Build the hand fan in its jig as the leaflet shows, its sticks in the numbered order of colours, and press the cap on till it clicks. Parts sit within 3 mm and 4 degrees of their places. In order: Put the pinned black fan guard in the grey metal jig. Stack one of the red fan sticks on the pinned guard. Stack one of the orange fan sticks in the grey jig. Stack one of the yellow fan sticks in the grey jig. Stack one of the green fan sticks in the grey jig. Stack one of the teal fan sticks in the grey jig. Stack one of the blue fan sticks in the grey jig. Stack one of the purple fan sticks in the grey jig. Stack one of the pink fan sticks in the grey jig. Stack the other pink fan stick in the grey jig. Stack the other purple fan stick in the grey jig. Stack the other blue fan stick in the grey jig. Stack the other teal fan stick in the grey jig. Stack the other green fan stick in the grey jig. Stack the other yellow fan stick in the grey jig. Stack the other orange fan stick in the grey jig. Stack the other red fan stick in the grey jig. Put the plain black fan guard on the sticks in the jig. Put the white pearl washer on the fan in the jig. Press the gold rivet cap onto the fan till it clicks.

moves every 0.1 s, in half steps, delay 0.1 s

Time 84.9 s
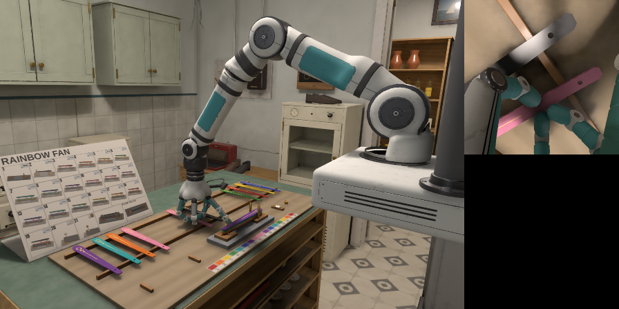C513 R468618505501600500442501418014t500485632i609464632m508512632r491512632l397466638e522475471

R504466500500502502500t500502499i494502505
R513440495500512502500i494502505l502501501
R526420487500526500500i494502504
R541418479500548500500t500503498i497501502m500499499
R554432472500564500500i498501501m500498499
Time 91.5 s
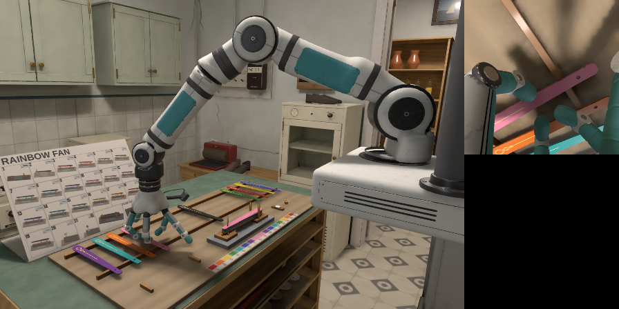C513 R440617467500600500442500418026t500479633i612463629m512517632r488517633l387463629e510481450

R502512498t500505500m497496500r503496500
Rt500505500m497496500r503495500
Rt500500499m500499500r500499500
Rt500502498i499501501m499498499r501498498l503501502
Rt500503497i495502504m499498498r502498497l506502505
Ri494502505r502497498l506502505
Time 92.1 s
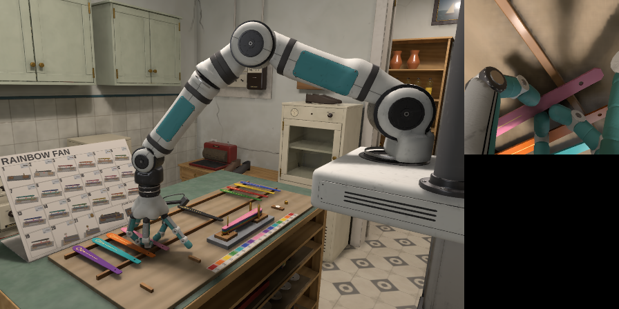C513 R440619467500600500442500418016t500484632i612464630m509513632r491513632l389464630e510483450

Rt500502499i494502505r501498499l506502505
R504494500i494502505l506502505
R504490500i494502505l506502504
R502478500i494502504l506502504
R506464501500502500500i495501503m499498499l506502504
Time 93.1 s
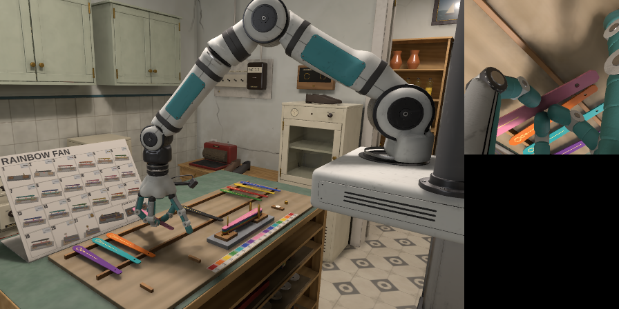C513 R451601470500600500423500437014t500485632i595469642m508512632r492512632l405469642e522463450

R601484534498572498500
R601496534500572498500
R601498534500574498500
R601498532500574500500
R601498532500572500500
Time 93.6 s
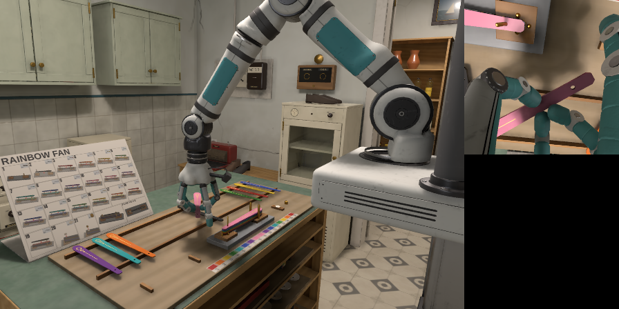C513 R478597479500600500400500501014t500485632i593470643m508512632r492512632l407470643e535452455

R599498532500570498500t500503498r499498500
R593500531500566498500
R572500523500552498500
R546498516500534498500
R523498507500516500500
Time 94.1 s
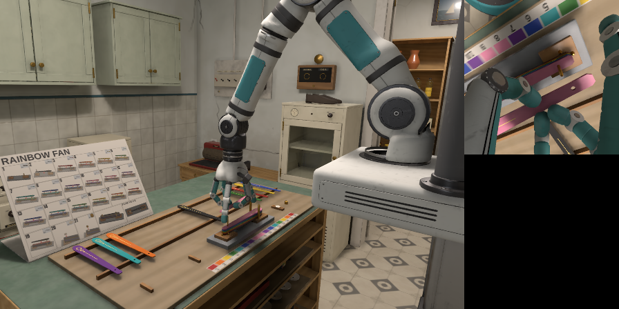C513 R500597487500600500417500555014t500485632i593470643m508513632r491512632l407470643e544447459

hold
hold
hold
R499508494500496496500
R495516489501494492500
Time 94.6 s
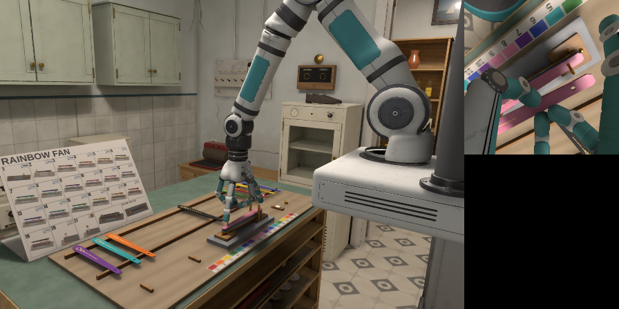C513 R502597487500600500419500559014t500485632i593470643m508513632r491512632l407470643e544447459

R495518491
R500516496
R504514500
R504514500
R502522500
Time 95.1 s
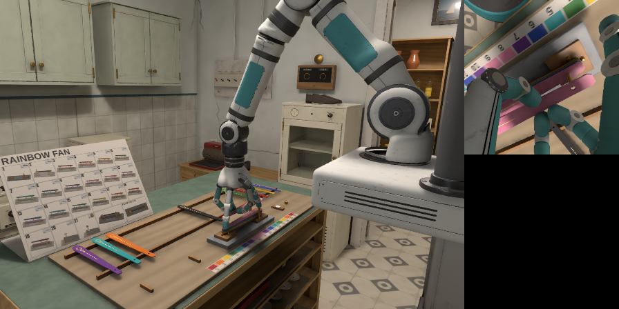C513 R501602486504600500418503557014t500485632i593470643m508513632r491512632l407470643e540450460

R502532500
R502530500t500503497m501497499r499498500
R502520500
R504508500500498502500
hold
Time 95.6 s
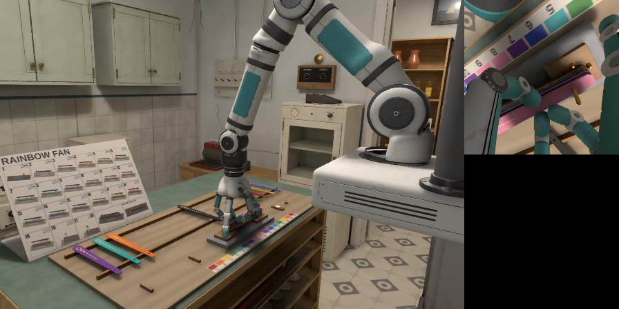C513 R501609486504600500418503556014t500485632i593470643m508512632r491512632l407470643e536454463

hold
hold
R502500500t500502499m501499500r499499500
Rt500500501m500500499r500499500
Rt500499500m500501500r500501500
Rm501501500r499501500
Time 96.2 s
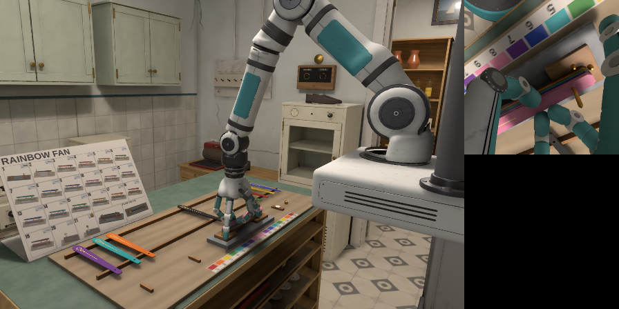C513 R501609486503600500417502556014t500485632i593470643m508513632r491512632l407470643e536454463

Rt500498499m501501500r499502500
R502494500t500498500i502499499m502502500r498502500l498499499
R502480500t500494500i511497493m504505500r496505500l489496493
R502464500t500494501i513496491l487496492
R498452498500498500500i512496491m503504501l487496491
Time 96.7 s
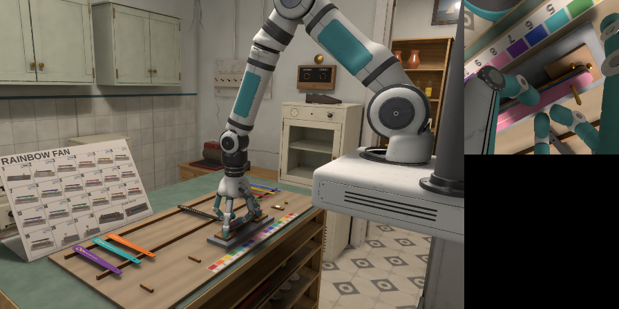C513 R501607486503600500417502556023t500480632i599468640m511516632r489516632l401468640e538452461

R491452493500494500500i510497492m502502501l490497492
R464468480500480500500i507497494r499501500l493498494
R436488466500466500500i505498496
R415498456500458500500
R407500451498452500500i501500499
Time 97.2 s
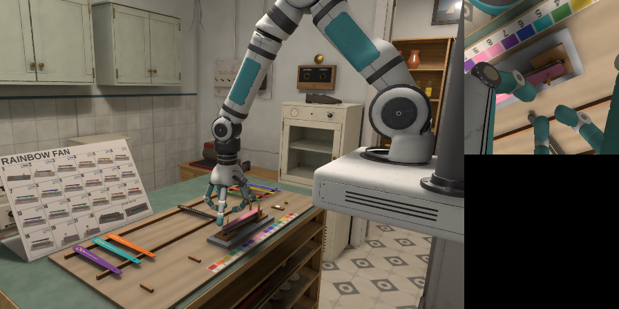C513 R490599480503600501408502540030t500477633i612463630m513519633r487518632l388464630e536451455

R403498448498450502500
R403498450500450502500
R405498450500450502500i503499497
R405498448498450502500
R403498448498450504500
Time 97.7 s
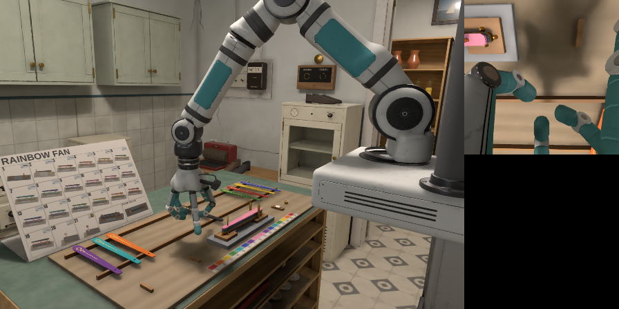C513 R463599466503600502400503494030t500477633i610464631m513519633r486519632l388464630e524459447

R403498450498450504500
R405498450498450502500
R405500450500452502500
R405506448500452502500
R408518447498450502500
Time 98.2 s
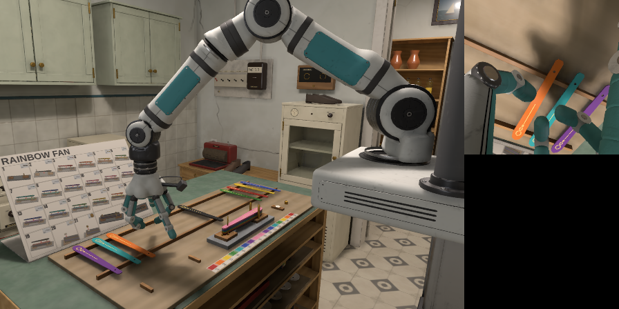C513 R436599452501600501414501449030t500477633i612464630m513519633r486519632l388464630e512473440

R416544442498450502500
R430564441498454502500
R454560450500466502500
R476540467500478504500
R492518485
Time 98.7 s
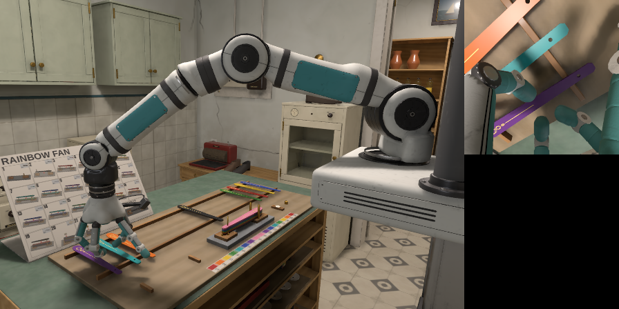C513 R417612438501600501440501420030t500477633i612464630m513519633r486519632l388464630e503495434

R500504496500498502500
hold
hold
R504512500t500503500i501500499m498497500r502497500
R506524499498500500500t500505500m497496500r503496500
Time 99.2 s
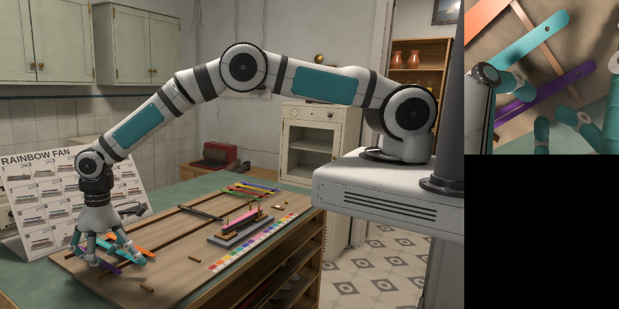C513 R416614437500600501442500418030t500477633i612464630m513519633r486519632l388464630e503497433

R506522499t500505500m497496500
R504510500t500505500m497496500r503496500
Rt500505500m497496500r503496500
R502498500t500500499m500499500r500499500
Rt500502498i500500499m499498498r501498498l502500502
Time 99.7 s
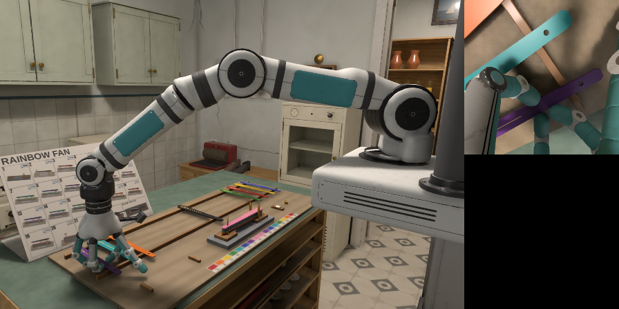C513 R417619437500600500443500418016t500484633i611464631m509513633r490513633l388464630e502499433

Rt500503497i497501503m499498497l506502505
Ri495501504
Rt500502499i495501504m499498499l506502505
R504496500i496501503l506502505
R504492500i496502503l506502505
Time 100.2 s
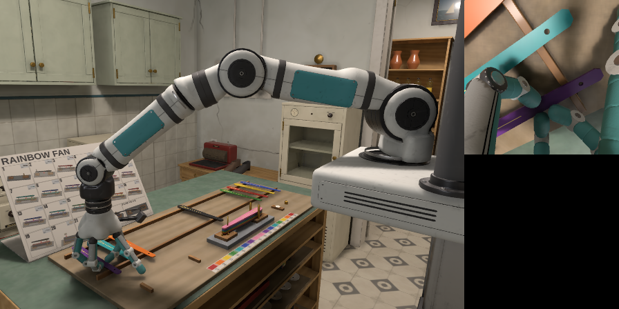C513 R417618437500600500442500418015t500485631i605466636m509513632r491513632l392465633e502499433

R504480500l506502505
R506462503500502500500i496501502r501498499l506502504
R514438516500510500500i496501502l503501502
R528418532500520500500i496501503
R552420553500534500500i495502503l502501501
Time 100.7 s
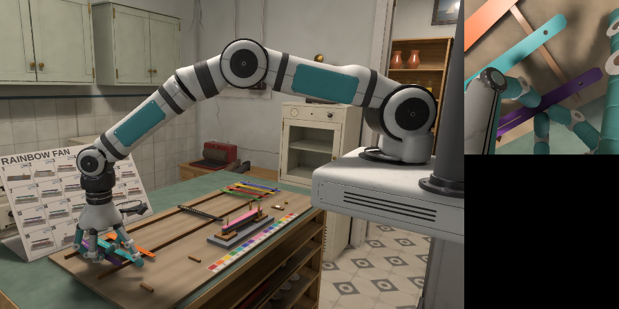C513 R419609439500600500438500421015t500485632i599468640m509512632r491513632l400468640e505487435

R575434567500546500500
R595460568500554500500i499500501l503501502
R604484561500556500500i498500501l503501502
R608496557500554498500i499500500
R608498555500554498500i501500499l501500500
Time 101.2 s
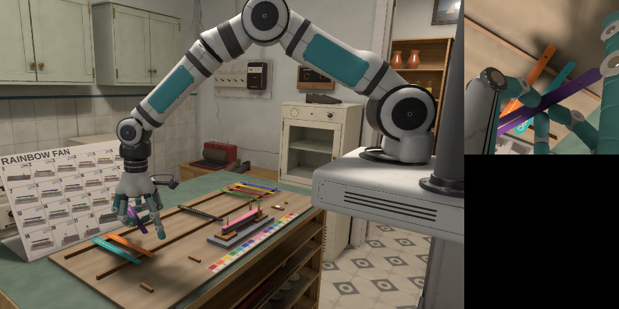C513 R441597455499600500410499457014t500485632i595469643m509512632r491513632l404469642e518465443

R610498556500554498500i500500499
R610498557500554498500i499500500l501500500
R608498557500554498500l502501501
R608498557500554500500
R610498557500554500500
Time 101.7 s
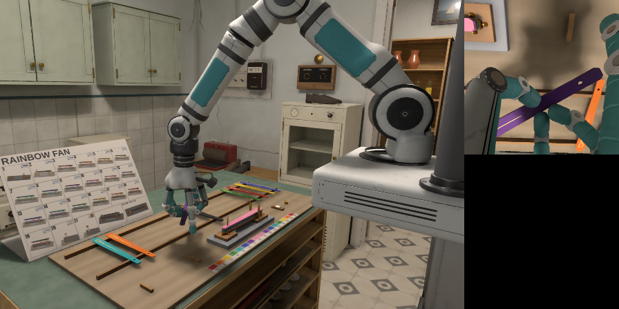C513 R470597471500600500400500507014t500485632i594469643m509512632r491513632l406470643e531453451

R610498556500554498500
R606498555500552498500
R598498552500548498500
R576498539500538498500
R549498524502524498500
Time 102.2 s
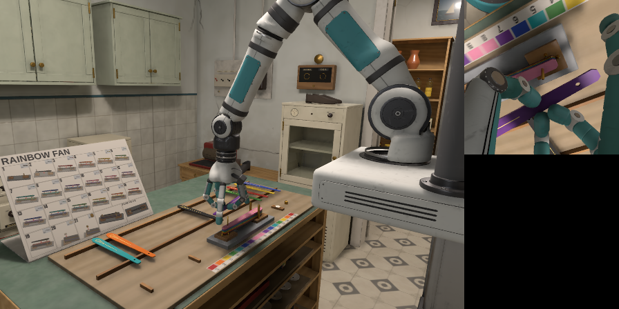C513 R497597485500600499415500552014t500485632i594469643m509512632r491512632l406470643e543447459

R525498511502512498500
hold
hold
hold
R500508500498498500500
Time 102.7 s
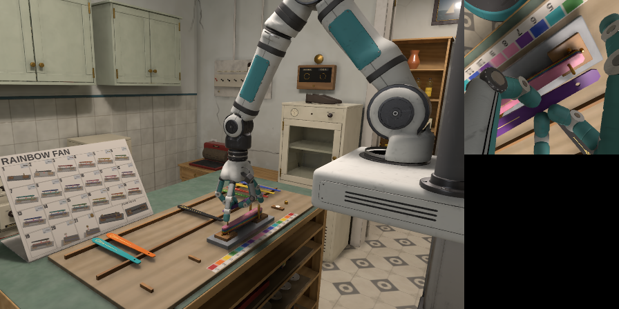C513 R502597487501600500419500559014t500485632i594469643m509512632r491512632l406470643e544446459

R500518498498496498500
R502520498m500499500r500498499
R502516498
R502512500
R502514500
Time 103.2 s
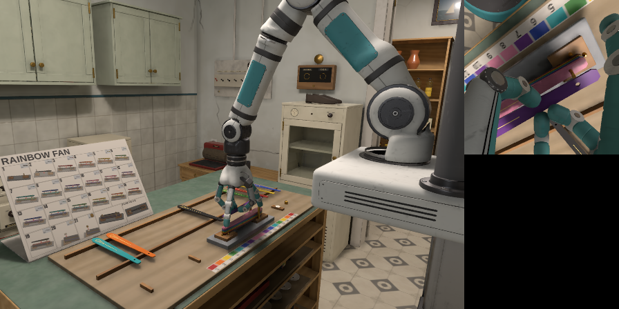C513 R501602487502600500418502558014t500485632i594469643m509512632r491512632l406470643e541449461

R502522500
R502528500
R504526500
R504518500
R504508500
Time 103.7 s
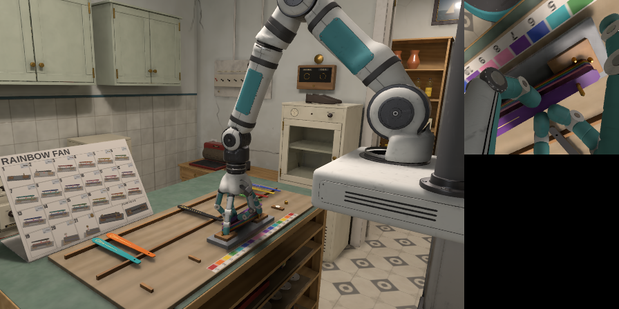C513 R501608487502600500418502557014t500485632i594469643m508512632r491512632l406470643e537454464

hold
R502498500
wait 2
R502500500
Rt500501500m500499500r500499500
Rt500499500m500501500r500501500
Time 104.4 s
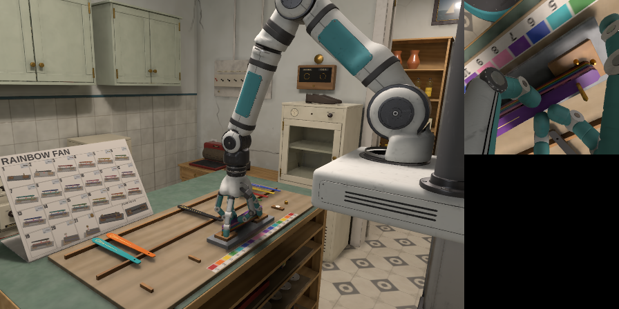C513 R501609487502600500418502557014t500485632i594469643m508512632r491512632l406470643e537454464

Rm501501500r499501500
Rt500498500m501502500r499502500
R504494500t500498500m502502500r499502500
R504480500t500494500i507498496m504505500r497505500l493498496
R503466504i511497493m504505501r496505501l488496492
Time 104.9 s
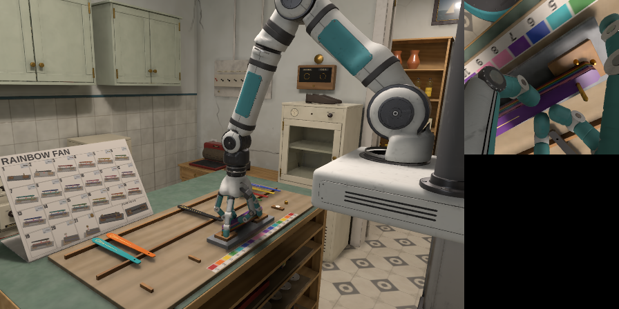C513 R502608487502600500418502557019t500482632i594469643m510514632r490514632l406470643e538453463

R508454519498492500500t500496501i512496492l486495490
R513452540498484500500i510497493l488496492
R522470571500472502500i508498494l490497492
R529490594500462500500i506498495
R532498607500458500500i504499496l497499497
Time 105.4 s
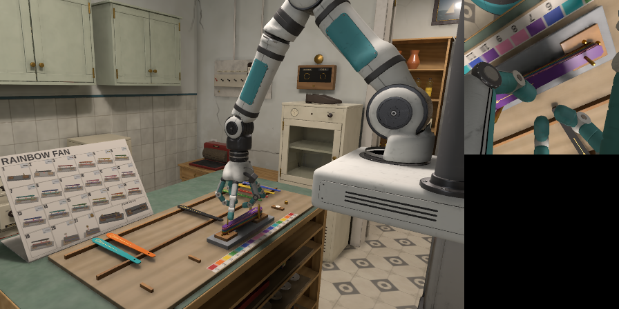C513 R505599498501600499410501544029t500477633i609465632m513519633r486519633l389464631e545449467

R534500607500458500500
R536498607502458500500
R534498607502458500500i501499499
R532498607502458500500
R532500607502456500500
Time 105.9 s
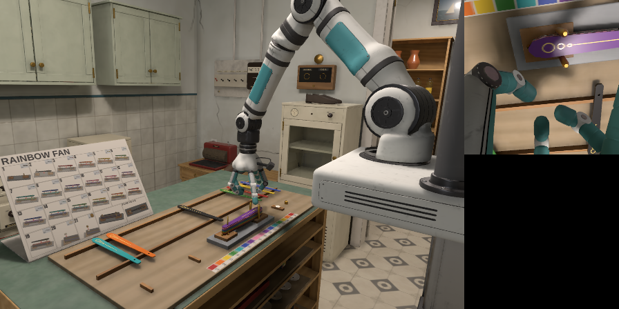C513 R513599528501600499400501506030t500477633i612463629m513519633r486519633l388463629e551456481

R534498607502456500500
R534498605502458500500
R534498605502458500500
R532498605502458500500
R532498607500458500500
